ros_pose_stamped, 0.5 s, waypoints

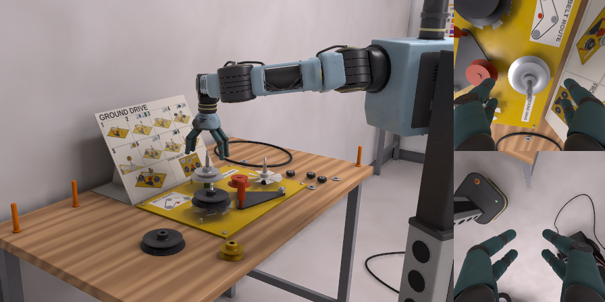R 365 -390 165, 0 0 -100, 76 -65 0, 39, tips 19 -28 131, 19 28 131, -19 28 131, -19 -28 131. L 500 429 136, 1 0 -100, 75 66 1, 106, tips 19 61 131, 19 -61 131, -19 -61 131, -19 61 131. Base. Camera -865 1004 608, 86 -41 -30, -42 -91 2
right_pose: {position: {x: 0.3652, y: -0.3898, z: 0.1654}, orientation: {x: -0.910, y: -0.415, z: 0.001, w: 0.000}}
right_gripper: {position: 0.0394}
right_thumb: {thumb_x: 0.0186, thumb_y: -0.0277, thumb_z: 0.1309}
right_index: {index_x: 0.0186, index_y: 0.0279, index_z: 0.1311}
right_middle: {middle_x: -0.0186, middle_y: 0.0282, middle_z: 0.1308}
right_ring: {ring_x: -0.0186, ring_y: -0.0276, ring_z: 0.1308}
left_pose: {position: {x: 0.5001, y: 0.4291, z: 0.1356}, orientation: {x: 0.413, y: 0.911, z: 0.002, w: 0.005}}
left_gripper: {position: 0.1056}
left_thumb: {thumb_x: 0.0189, thumb_y: 0.0609, thumb_z: 0.1306}
left_index: {index_x: 0.0186, index_y: -0.0609, index_z: 0.1311}
left_middle: {middle_x: -0.0186, middle_y: -0.0613, middle_z: 0.1311}
left_ring: {ring_x: -0.0186, ring_y: 0.0612, ring_z: 0.1312}
base: {forward: 0.0000, left: 0.0000, turn_left: 0.000}

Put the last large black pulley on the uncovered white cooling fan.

right_pose: {position: {x: 0.3652, y: -0.3899, z: 0.1654}, orientation: {x: -0.910, y: -0.415, z: 0.001, w: 0.000}}
right_index: {index_x: 0.0186, index_y: 0.0280, index_z: 0.1311}
right_middle: {middle_x: -0.0186, middle_y: 0.0283, middle_z: 0.1307}
right_ring: {ring_x: -0.0186, ring_y: -0.0284, ring_z: 0.1306}
left_pose: {position: {x: 0.4216, y: 0.4948, z: 0.1647}, orientation: {x: 0.413, y: 0.911, z: 0.002, w: 0.000}}
left_gripper: {position: 0.1055}
left_thumb: {thumb_x: 0.0189, thumb_y: 0.0610, thumb_z: 0.1307}
left_middle: {middle_x: -0.0186, middle_y: -0.0613, middle_z: 0.1312}
